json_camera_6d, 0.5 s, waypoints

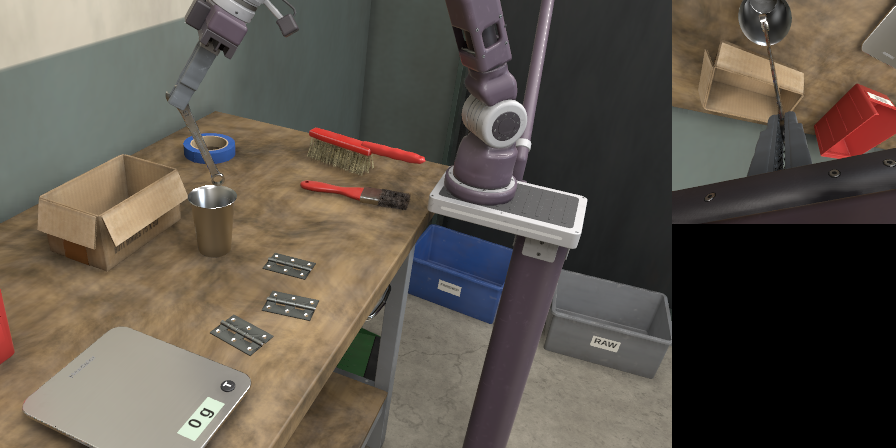R -227 -183 875, -56 77 31, 25 51 -82, 5. Camera 574, 6 -86 -51
{"arm": {"position": [-0.227, -0.183, 0.875], "rotation": [0.793, 0.380, 0.476, 0.248, 0.513, -0.822], "gripper": 0.005}}

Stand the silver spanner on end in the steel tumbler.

{"arm": {"position": [-0.231, -0.123, 0.913], "rotation": [0.794, 0.379, 0.476, 0.247, 0.514, -0.822], "gripper": 0.000}}
